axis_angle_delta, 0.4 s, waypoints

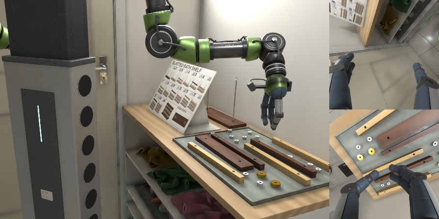R 139 -630 168, 0 0 -100, 91 42 0, 22, tips 0 -20 146, 12 19 146, -12 19 146. L 237 193 112, 75 -13 -64, -63 11 -77, 126, tips 0 75 145, 12 -74 147, -12 -74 147. Base. Camera -849 -672 475, 89 36 -28, 38 -92 2

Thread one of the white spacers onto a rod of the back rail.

right position: -0.1 0.0 0.0; rotation: -0.40 -0.92 0.00 0.3; gripper: 2.2; thumb: 0.0 0.0 0.0; index: 0.0 0.0 0.0; middle: 0.0 0.0 0.0
left position: 0.0 0.1 0.0; rotation: 0.88 0.30 0.37 0.4; thumb: 0.0 0.0 0.0; index: 0.0 0.0 0.0; middle: 0.0 0.0 0.0
base: 1.4 0.3 5.8
